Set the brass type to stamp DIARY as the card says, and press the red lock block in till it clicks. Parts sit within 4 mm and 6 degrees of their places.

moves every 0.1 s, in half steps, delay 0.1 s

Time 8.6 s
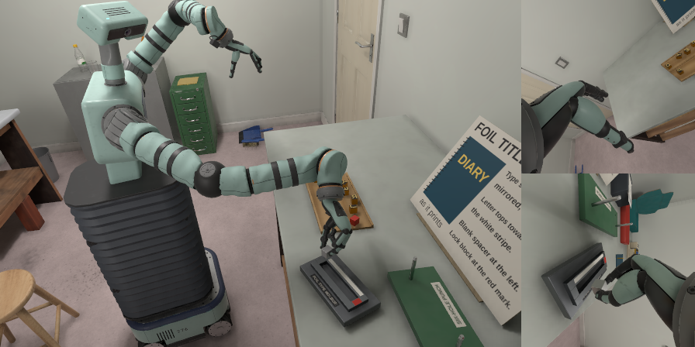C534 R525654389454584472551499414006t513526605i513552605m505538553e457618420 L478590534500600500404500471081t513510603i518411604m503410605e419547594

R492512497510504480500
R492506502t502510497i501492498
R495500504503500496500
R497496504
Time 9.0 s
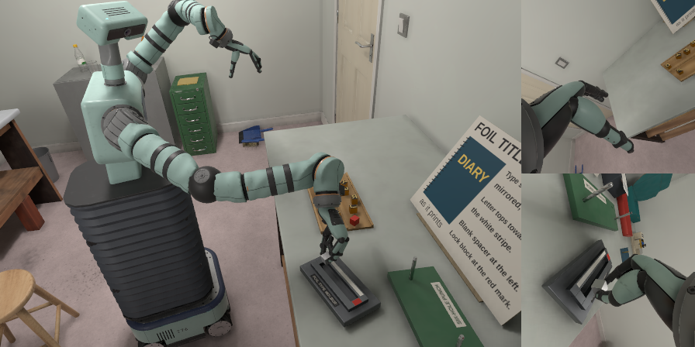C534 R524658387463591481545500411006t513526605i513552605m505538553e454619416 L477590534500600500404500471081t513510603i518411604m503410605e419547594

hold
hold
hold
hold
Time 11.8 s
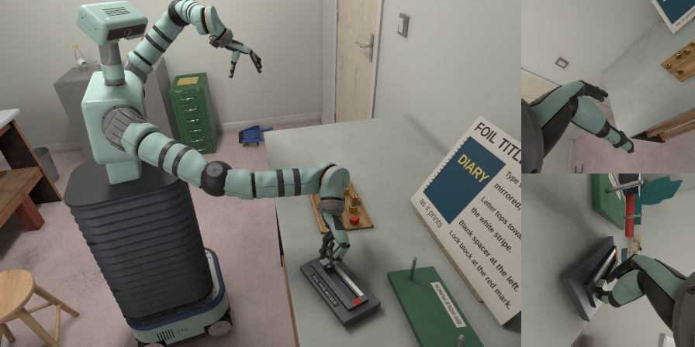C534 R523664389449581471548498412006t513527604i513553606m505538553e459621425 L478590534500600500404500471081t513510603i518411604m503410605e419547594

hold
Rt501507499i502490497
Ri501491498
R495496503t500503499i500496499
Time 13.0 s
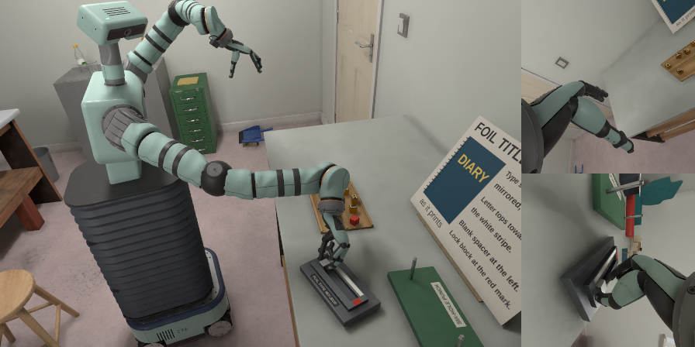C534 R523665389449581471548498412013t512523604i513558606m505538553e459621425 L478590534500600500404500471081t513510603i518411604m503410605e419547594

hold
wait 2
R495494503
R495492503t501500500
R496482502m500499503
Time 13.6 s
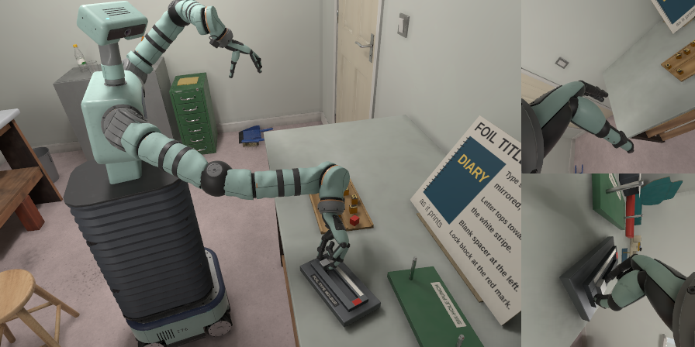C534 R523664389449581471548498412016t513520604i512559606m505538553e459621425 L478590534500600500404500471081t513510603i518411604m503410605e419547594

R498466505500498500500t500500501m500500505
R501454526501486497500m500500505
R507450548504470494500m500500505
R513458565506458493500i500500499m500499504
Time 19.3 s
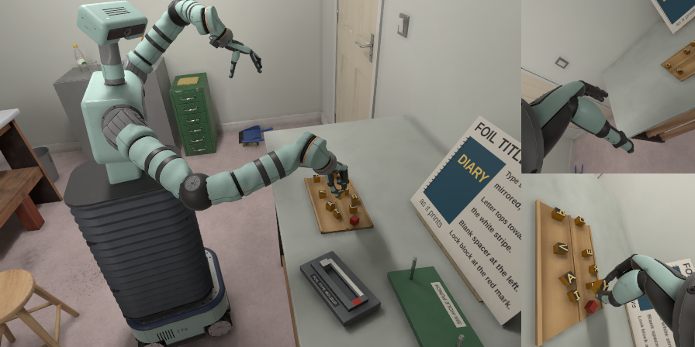C534 R540651437514598485574500567007t513526604i513555605m506536554e449621411 L478590534500600500404500471081t513510603i518411604m503410605e419547594

R467496398500516500500
R467500398500516500500
R467504398500516500500
R468506400498514501500
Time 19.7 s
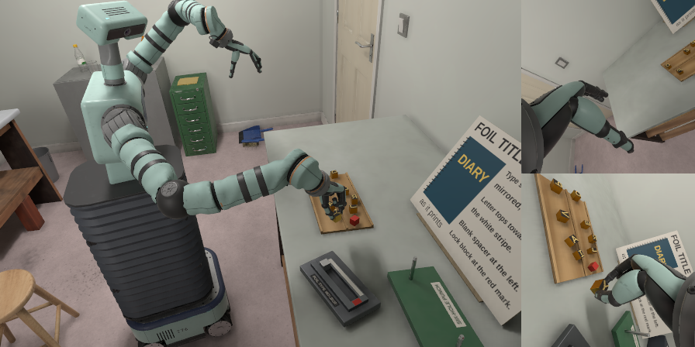C534 R533651413513598483582499557007t514526604i513555605m506537553e439617401 L478590534500600500404500471081t513510603i518411604m503410605e419547594

R467506398498514501500
R467502398500516500500
R469500406501516497500
R476508436505510487500
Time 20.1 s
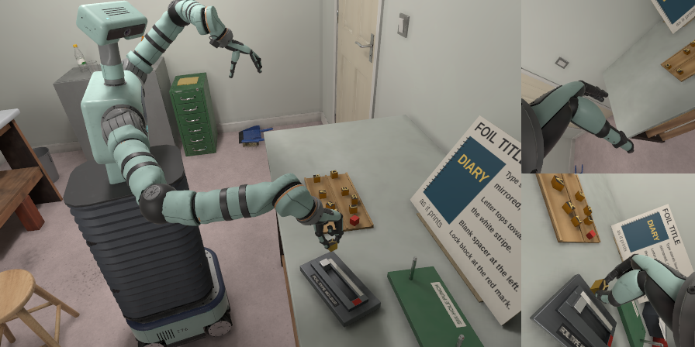C534 R527653390511598483588499547007t514526605i513555605m506537553e431615396 L478590534500600500404500471081t513510603i518411604m503410605e419547594

R484516466509504478500
R491516486510502480500
R495510498507502483500
R496502502
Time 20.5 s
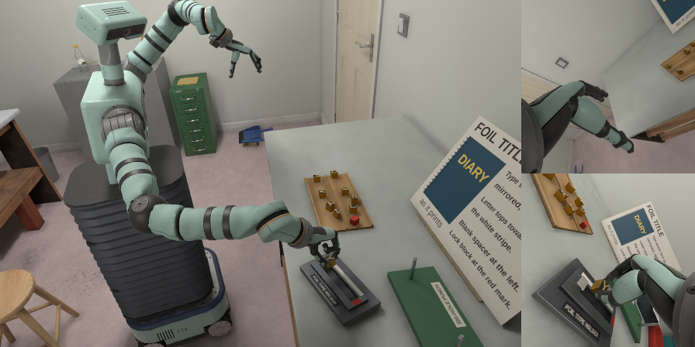C534 R525657383524597489588483544007t514526605i513555605m506537553e425620393 L478590534500600500404500471081t513510603i518411604m503410605e419548594

hold
hold
R496496502
R496498502500498500500
R496502502
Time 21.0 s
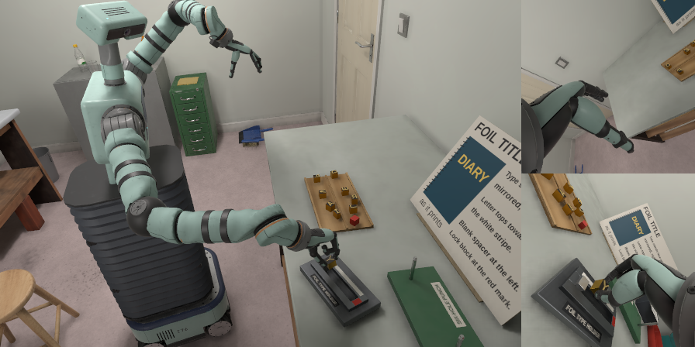C534 R525657383526596489588481544008t514526605i513555605m506537553e423622393 L478590534500600500404500471081t513510603i518411604m503410605e419548594

R496504502
R496506502
R496506502
R498506501
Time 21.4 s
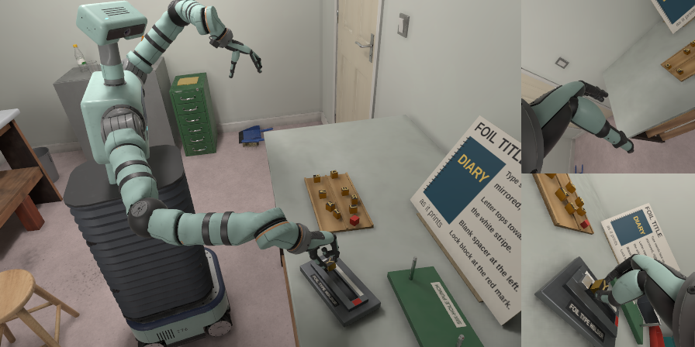C534 R525660383526596490588481544008t514526605i513555605m506537553e423623394 L478590534500600500404500471081t513510603i518411604m503410605e419547594

R498506501
R495504503
R492502502499498503500
R494500501497498508500
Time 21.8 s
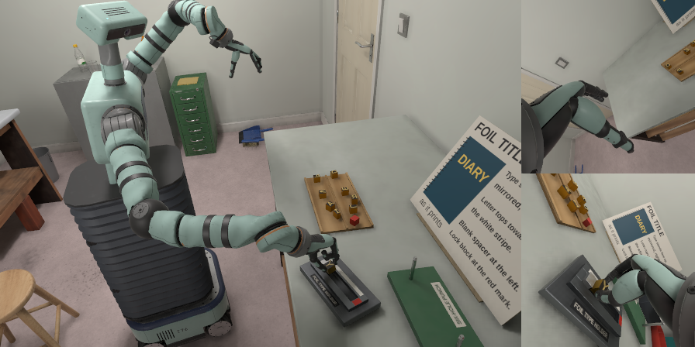C534 R524662383525596490588482544008t514526605i513555605m506537553e423624394 L478590534500600500404500471081t513510603i518411604m503410605e419548594

R498500505493500517500
R501502506488502521500
R501502506491500518500
R499502507494500512500
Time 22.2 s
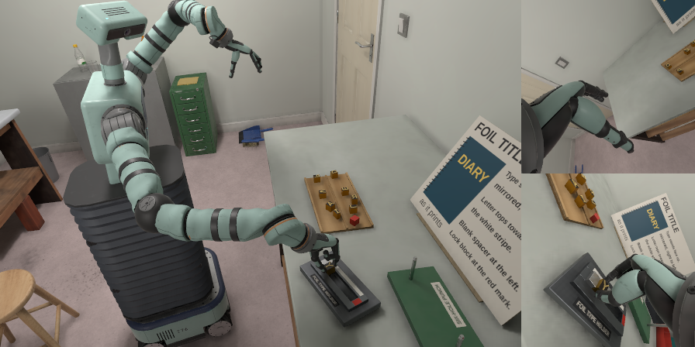C534 R524663384513598484589495545007t514526604i513555605m506537553e427621395 L478590534500600500404500471081t513510603i518411604m503410605e419547594

R498502505496500506500
hold
R495496504
hold
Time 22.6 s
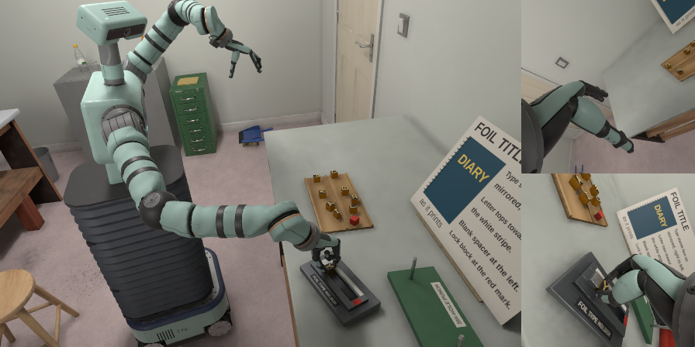C534 R524664384509598482589500545007t513526604i513555605m506537553e430620396 L478590534500600500404500471081t513510603i518411604m503410605e419547594

R497496504
Rt500504499i500496499
Rt500501500i500501500
Rt500499500
Rt500498500i500501500
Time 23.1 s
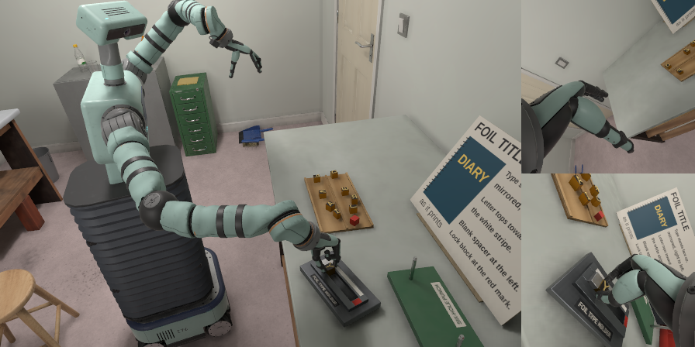C534 R525664384509598482589500545009t512526605i513557605m506537553e430620396 L478590534500600500404500471081t513510603i518411604m503410605e419547594

Rt500498500i500502500
Rt501497500i501503500
Rt501493500i500504500m500499503
Rt501493500m500499506
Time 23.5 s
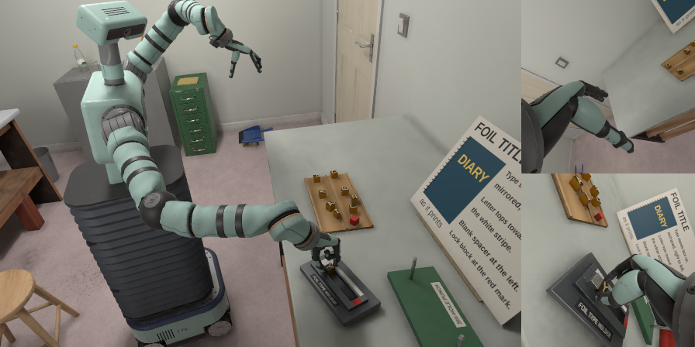C534 R525664385509598482589500545012t513523605i513559605m506537553e430620396 L478590534500600500404500471081t513510603i518411604m503410605e419547594

Rt500493500i499503500m500499506
Ri500501500m500500505
Ri500499500m500500504
Rt500501500
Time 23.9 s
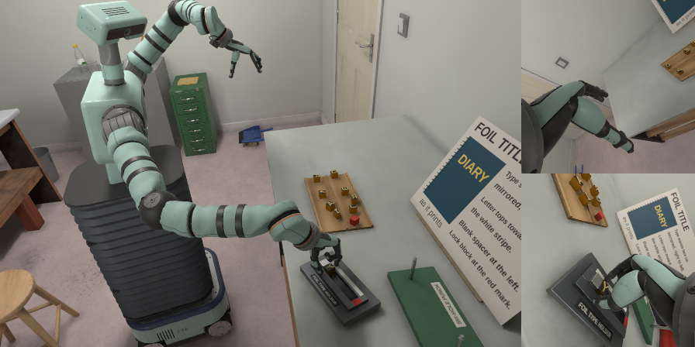C534 R525664385509598482589500545020t513516605i513562605m506536560e430620396 L478590534500600500404500471081t513510603i518411604m503410605e419547594

Rt500502500i500498500
Rt500503500
R496486502
R497468504
R504456518497494499500t500503500i500497500
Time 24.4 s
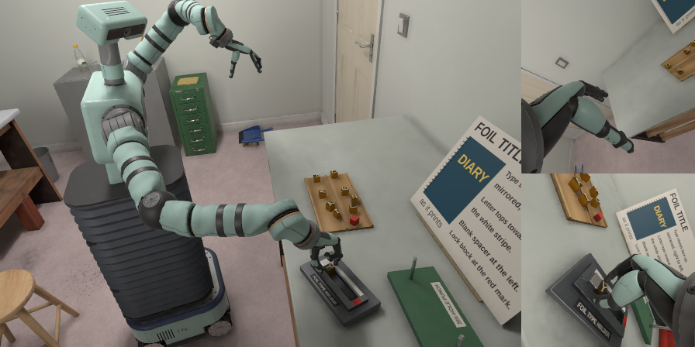C534 R524663385509598482589500545017t513518605i513560605m506536562e430620396 L478590534500600500404500471081t513510603i518411604m503410605e419547594

R513450542494482496500t500507499i500493499m500501498
R522454565490472494500t500502500i500498500m499501500
R527468576489466492500i500501500
R529480579491464491500t500498500
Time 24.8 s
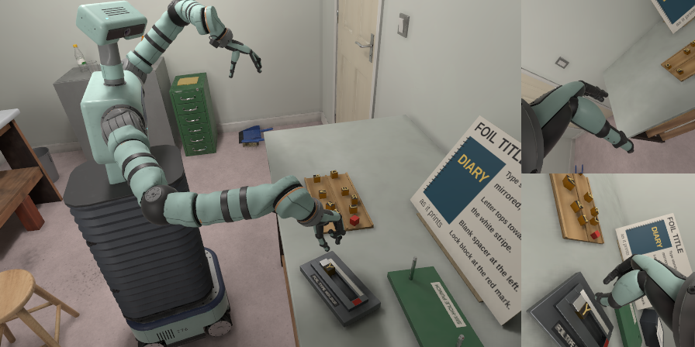C534 R529653395516596478581500559012t513522604i513556605m505537561e432617396 L478590534500600500404500471081t513510603i518411604m503410605e419547594

R529486579491466491500m500500501
R529488579491466491500t500499500
R529490579493464490500
R528492577492464488500
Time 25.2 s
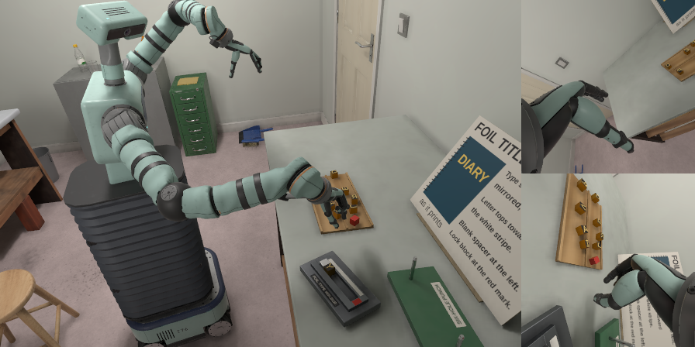C534 R537651412528593477562500578014t513520604i513558605m505537562e439619402 L478590534500600500404500471081t513510603i518411604m503410605e419547594

R529496579494464487500
R529500579494466487500
R528504577496466486500
R527506576496466486500
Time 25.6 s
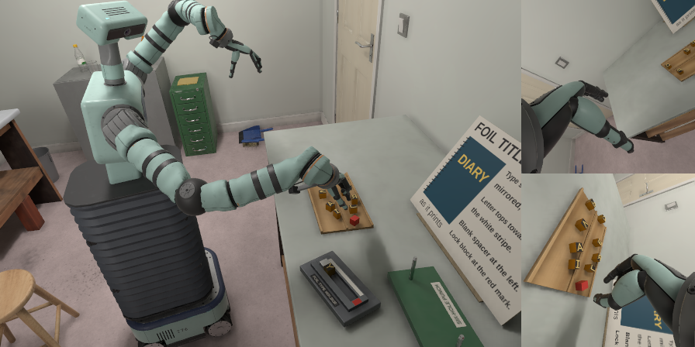C534 R544651430542589482539500592015t513520604i513558605m505537562e447623410 L478590534500600500404500471081t513510603i518411604m503410605e419547594

R528510577496464486500
R529516575498466487500
R526524569498468487500
R519532553499476489500
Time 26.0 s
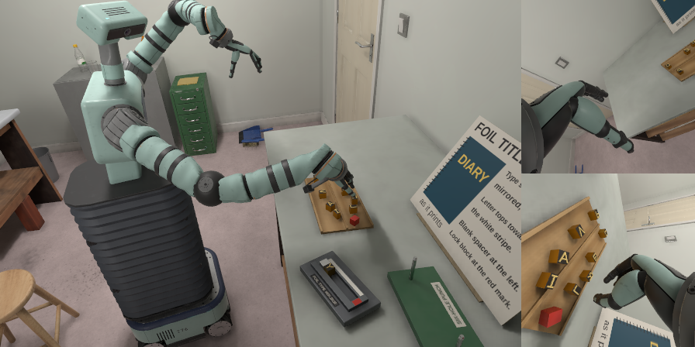C534 R552655447553584493513500599015t513520604i513558605m505537562e455626421 L478590534500600500404500471081t513510603i518411604m503410605e419547594

R508538531499486494500
R501530515
hold
hold
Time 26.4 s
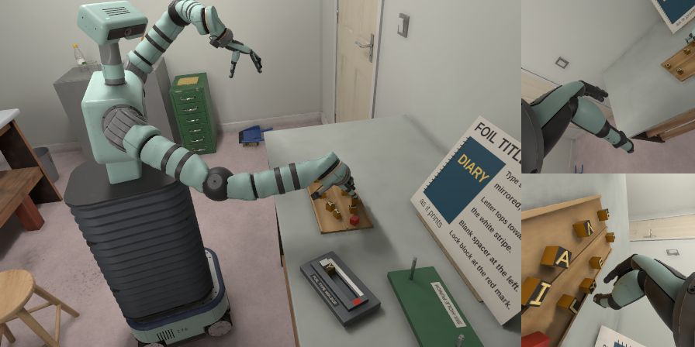C534 R554663453557582498503500600015t513520604i513558605m505537562e458629429 L478590534500600500404500471081t513510603i518411604m503410605e419547594

hold
hold
R497506499499498498500
R497516499
R497520499500498500500
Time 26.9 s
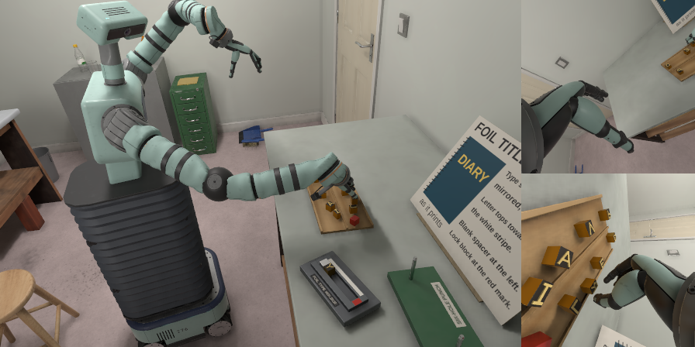C534 R554664453558582498502500600015t513520604i513558605m505537562e458629430 L478590534500600500404500471081t513510603i518411604m503410605e419547594

R497516499t500503500i500498500
R496508502t500505500i500495500
R496502502t500505500
Rt500505500i500495500
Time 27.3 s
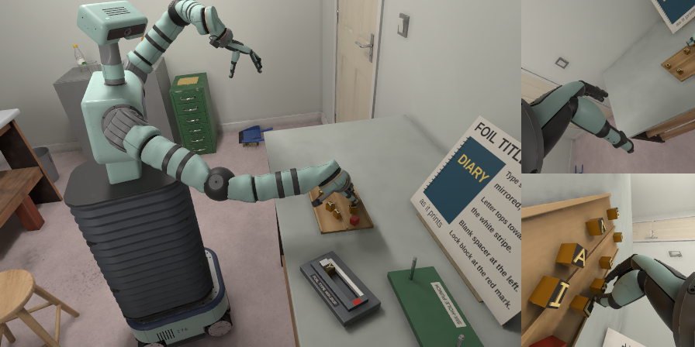C534 R554668453558582499501500600012t513522604i513556605m505537562e459630431 L478590534500600500404500471081t513510603i518411604m503410605e419547594

Rt500502499i500497499
Rt501506498i501493498m500500498
Rt501510497i502490497m500500497
R496492502t501509497
R496478502t501510497m500500497
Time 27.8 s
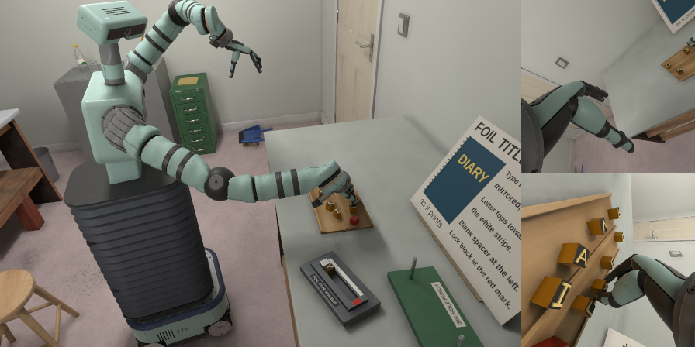C534 R554668453557582499502500600008t513525604i513554605m505537560e459630431 L478590534500600500404500471081t513510603i518411604m503410605e419547594

R495460498500502500500t501509498
R487438482500510500500m500500497
R479428461500518500500
R472444440502526499500m500500497
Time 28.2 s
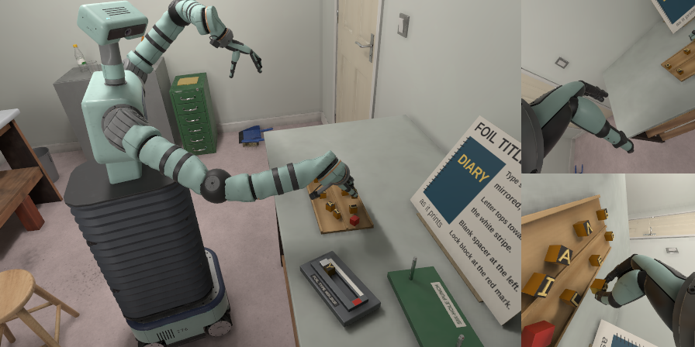C534 R553659449557582495507501600008t513525604i514554605m505537557e457629427 L478590534500600500404500471081t513510603i518411604m503410605e419547594

R467464425502532499500
R467476421500536500500
R467482421500536500500t500508498i500492498m500500498
R467486421500536500500 L497498504
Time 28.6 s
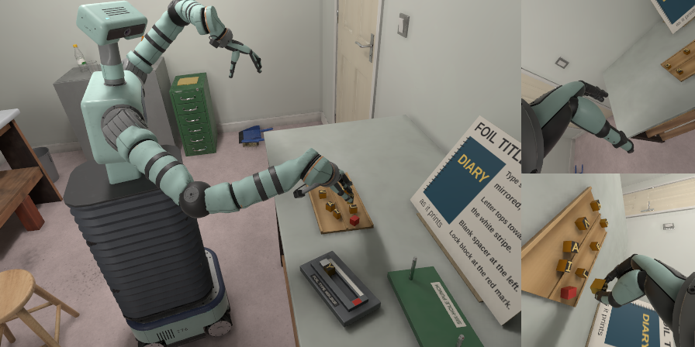C534 R546652432555582481532500595008t513525604i514554605m505537555e447627413 L478590534500600500404500471081t513510603i518411604m503410605e419547594

R467490421500536500500
R467494421500536500500
R467498421500536500500
R469500420500538500500
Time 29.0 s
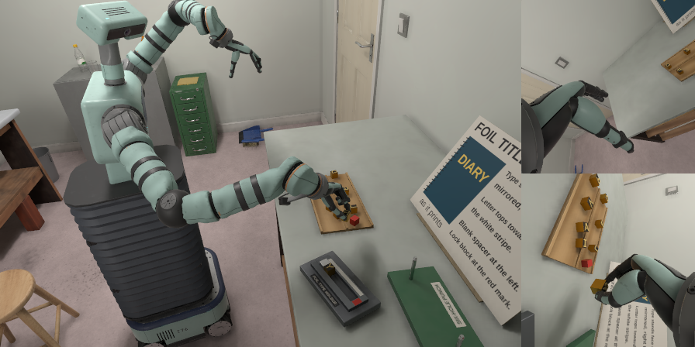C534 R539651414547582467557500582008t513525604i513554605m505537553e437625402 L478590534500600500404500471081t513510603i518411604m503410605e419547594

R468502418500538500500
R468506418500536500500
R467508421498536501500
R467504421498536501500
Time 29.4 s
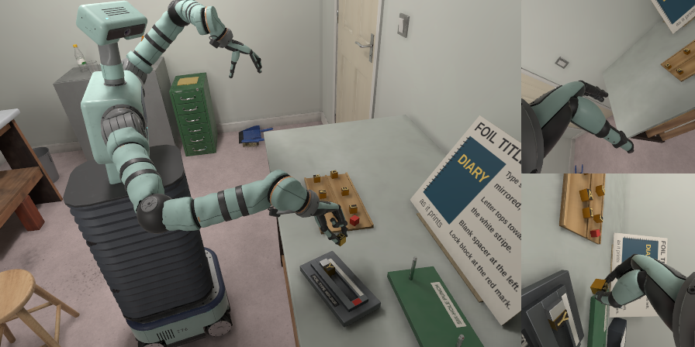C534 R532653394536582456578499563008t513525604i513554605m505537553e428622396 L478590534500600500404500471081t513510603i518411604m503410605e419547594

R471502425497534504500
R481508451491524513500
R492514479488512521500
R498512496488504521500
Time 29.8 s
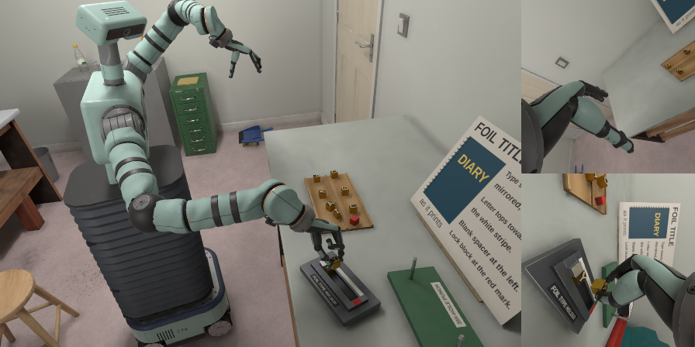C534 R527655380520582446589508545008t513525604i513554605m505537553e425619393 L477590534500600500404500471081t513510603i518411604m503410605e419548594

R499506503490500516500
R497500504495500509500
hold
hold
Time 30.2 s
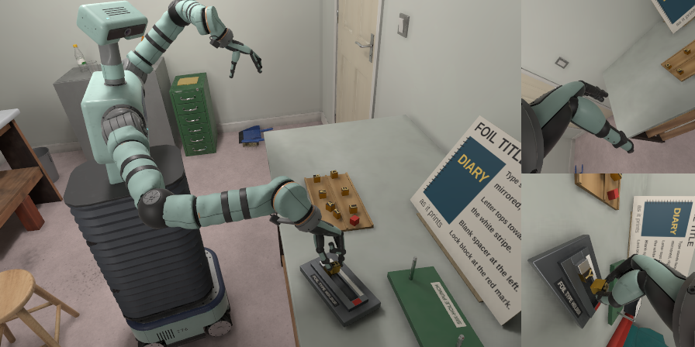C534 R527657380511580442588519543008t513525604i513554605m505537553e429618395 L478590534500600500404500471081t513510603i518411604m503410605e419547594

R496496502
hold
R498500501503498501500
R498502501505498502500
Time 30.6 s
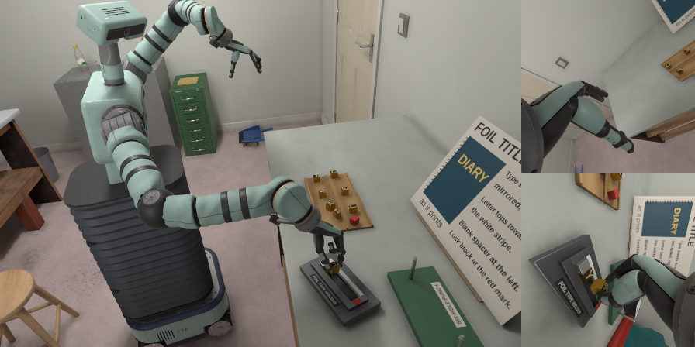C534 R527658380511581442588519544008t513525604i513554605m505537553e430618395 L478590534500600500404500471081t513510603i518411604m503410605e419547594

R498504501
R498506501
R496506502
R496506502
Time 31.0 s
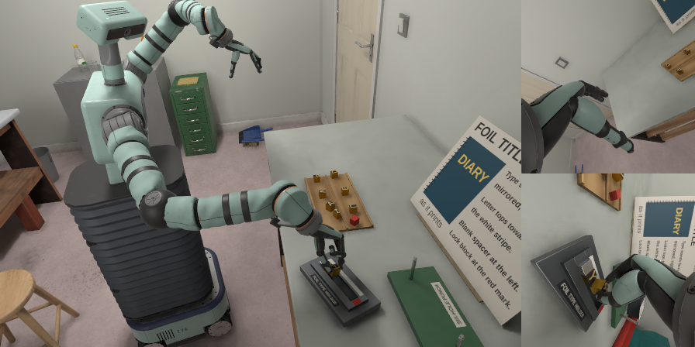C534 R527660380511582444588519545008t513525604i513554605m505537553e430619396 L478590534500600500404500471081t513510603i518411604m503410605e419547594

R496506502
R499504503
R502502504501500497500
R500500504505500491500
